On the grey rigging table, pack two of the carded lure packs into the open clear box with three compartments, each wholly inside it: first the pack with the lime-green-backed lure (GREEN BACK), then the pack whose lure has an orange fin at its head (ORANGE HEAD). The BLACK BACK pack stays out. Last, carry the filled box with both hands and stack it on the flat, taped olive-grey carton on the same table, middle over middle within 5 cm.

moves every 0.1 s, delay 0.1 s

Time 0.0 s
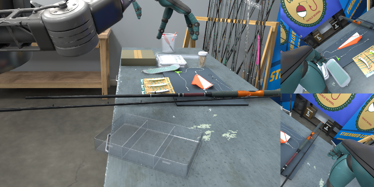C522 R525529458500600500600500505096t515488623i521606624m504606625r487607622e457515383 L479522582501600500400501496096t515512623i521394624m504394625r487393622e389530610

hold
Rt500499499i500502499
Rt500492497i500509496m500505498r500503499
Rt498485492i500516491m500513492r500510495
Rt499480487i500522485m500519487r500513492
Rt500483487i500515488m500518486r500520485
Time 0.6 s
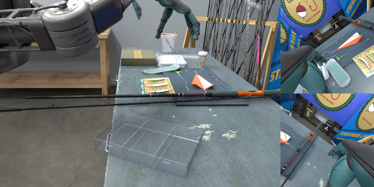C522 R525529458500600500600500505096t515481620i521611622m504611623r487610620e457515383 L479522582501600500400501496096t515512623i521394624m504394625r487393622e389530610

Rt501490490i500511489m500513490
Rt501496495
Rr500504496
Rt500501501i500499501m500498502r500499501
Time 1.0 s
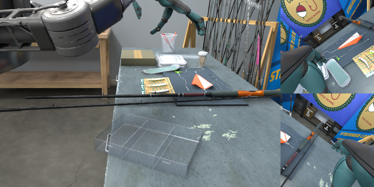C522 R525529458500600500600500505096t515464607i521629608m504630609r487630606e457515383 L479522582501600500400501496096t515512623i521394624m504394625r487393622e389530610

R499503506t500504505i500494505m500494505r500495504
R497509514
R495516526500500499500t500504504i500495504m500495504r500495504
R494522536500500498500t500503501i500498501m500498500
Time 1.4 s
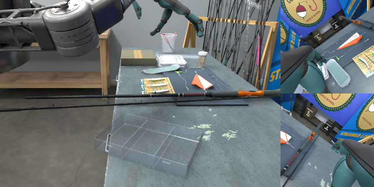C522 R525532461500600500600500505096t515468611i521624612m504625613r487626609e458516386 L479522582501600500400501496096t515512623i521394624m504394625r487393622e389530610

R493526542500500498500t500511506i500493504m500496502r500499501
R492527544500500498500t500502501i500498501m500499500
R492528545t500507504i500494503m500496502
R492528546500500498500t500495497i500503498m500502499
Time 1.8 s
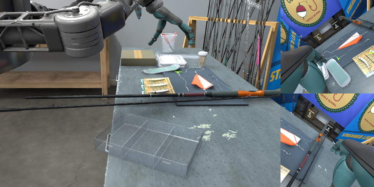C522 R521542479503600500600497505096t515474615i521620615m504622614r487624610e460519398 L479522582501600500400501496096t515512623i521394624m504394625r487393622e389530610

R492528546500501498500t500496498m500502500e502512537
R491528546500501498500e500513538
R491529546500500498500e498512538
R491529545500500498500e496509537
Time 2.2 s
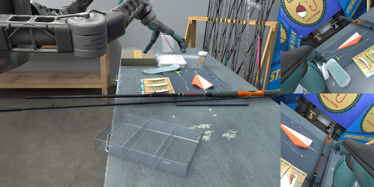C522 R518554498505600499600495504096t515471613i521622613m504624614r487624610e461524414 L479522582501600500400501496096t515512623i521394624m504394625r487393622e389529610

R492531544500500498500e495498537
R493532542500500498500e494491538
R494535539500500498500e491498537
R494539535e489511536
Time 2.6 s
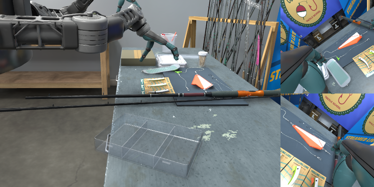C522 R515567516507600499600493504096t515470613i521622613m504624614r487624610e458523430 L479522582501600500400501496096t515512623i521394624m504394625r487393622e390530610

R494542528501500499500e489519530
R495543521e489522523
R498537512e491521515
R499529505500500499500e494517509
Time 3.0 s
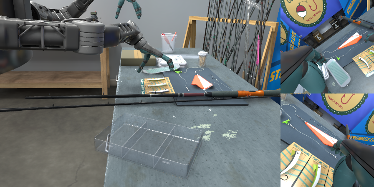C522 R513583526508600499600492504096t515470613i521622613m504624614r487624610e454530439 L479522582501600500400501496096t515512623i521394624m504394625r487393622e389530610

R500517501e497511503
R500507500
hold
hold
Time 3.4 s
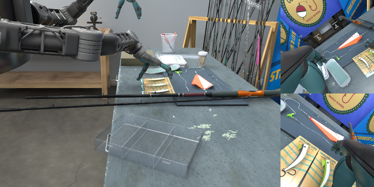C522 R512591528509600499600491504096t515470613i521622613m504624614r487624610e452535441 L479522582501600500400501496096t515512623i521394624m504394625r487393622e389530610

R499505502501499500500t500505503i500495504m500492505r500493505
R499511503501498500500t500512508i500490508m500487509r500488508
R499513502t500512507i500490508m500487508r500488508
R500510501i500488507m500488506r500488507
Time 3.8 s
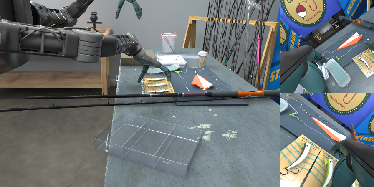C522 R512594529509600500599491505096t515479619i521615619m504613622r487614617e451536442 L479522582501600500400501496096t515512623i521394624m504394625r487393622e389530610

R501506500i500486506m500487503r500489504
R501503500t500503501i500486504m500501499r500489502
Rt500505503i500490502r500489501
Rt500503502i500497501m500498501
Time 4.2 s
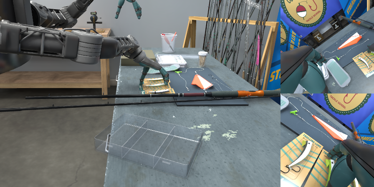C522 R513596529509600500599491505096t515482620i521601625m504608623r488601621e451537442 L479522582501600500400501496096t515512623i521394624m504394625r487393622e389530610

Rt500510503i500496502m500491503r500498500
Rt500519504i500491502m500488502r500498500
Rt501525504i500487502m500491501r500497501
R500501500t500521503i500486502r500495501
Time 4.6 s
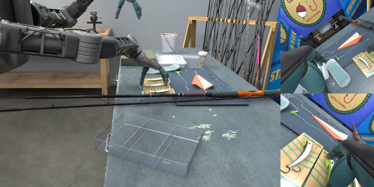C522 R512596529508600500599492505096t516486622i521602625m504602625r487602621e451537442 L479522582501600500400501496096t515512623i521394624m504394625r487393622e389530610

Rt499519503i500484503m500492501
Rt498517503m500490501
hold
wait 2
R499497500t497518503m500492501r501494501
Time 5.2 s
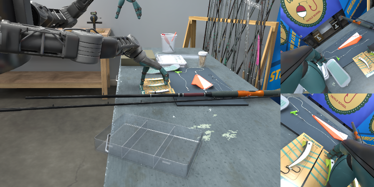C522 R513596529508600500600492505096t516486622i521602625m504602625r487602621e451537442 L479522582501600500400501496096t515512623i521394624m504394625r487393622e389530610

R499490500
R500480500
R501471499
R499462492500504500500t496518502
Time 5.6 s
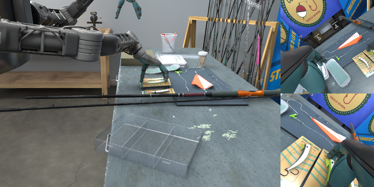C522 R512588529509600500599491505096t516486622i521602625m504602626r487602621e452533441 L479522582501600500400501496096t515512623i521394624m504394625r487393622e389530610

R496457483499509500500
R493464472499514500500e509486482
R491475465498517501500
R490487461498519502500t495516502m501490500
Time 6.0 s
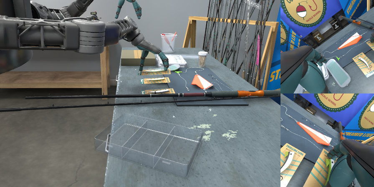C522 R510574518508600498599491488096t516487623i521603625m504603626r487603621e456527434 L479522582501600500400501496096t515512623i521394624m504394625r487393622e389530610

R490493460498519502500e507489479
R490498460498520501500e506490480
R490500460498520501500
R490502460498520502500
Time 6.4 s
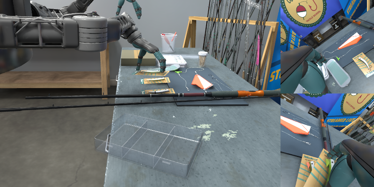C522 R505572502506600494592492461096t515487622i521603625m504603625r488603621e459524425 L479522582501600500400501496096t515512623i521394624m504394625r487393622e389530610

R490501460498520503500e504491481
R490502460498519503500e502481481
R491501460498519502500e503480481
R490501459498520502500e502481480 Le500500500
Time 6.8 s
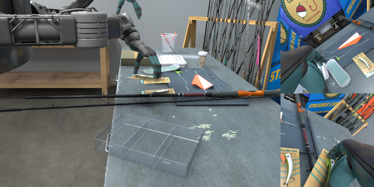C522 R502572487501600491580494440096t515487622i521603625m504603625r488603621e460520419 L479522582501600500400501496096t515512623i521394624m504394625r487393622e389530610

R490501460499520502500t496515502r501492502e501481481
R491502459499520503500e499479478
R491501459499520503500e498478479
R490501459499520503500r500493501e497478479
